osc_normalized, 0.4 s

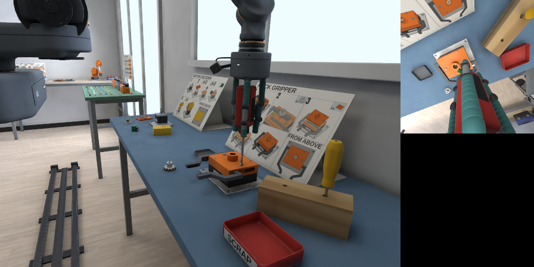R 627 -68 1022, -1 1 -100, 32 -95 -1, 47. Base. Camera 229 -595 1199, 43 86 -29, 90 -44 2

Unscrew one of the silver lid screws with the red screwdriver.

[-0.003, 0.064, 0.181, 0.000, 0.000, 0.000, 0.46, 0.000, 0.000, 0.000]
